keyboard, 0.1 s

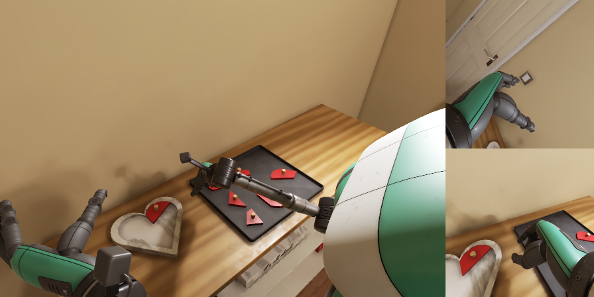R -69 647 664, -44 89 6, 13 -1 99, 15, tips 15 26 125, 15 68 126, 7 44 74, -10 40 66, -21 39 59. L -223 309 281, -29 -3 96, 96 4 29, 96, tips 15 12 123, 21 -106 124, 4 -106 125, -13 -107 122, -28 -104 102. Base. Camera 748, 2 60 80, 100 -3 0

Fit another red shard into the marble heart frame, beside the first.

R> d22 w4 e3 x1
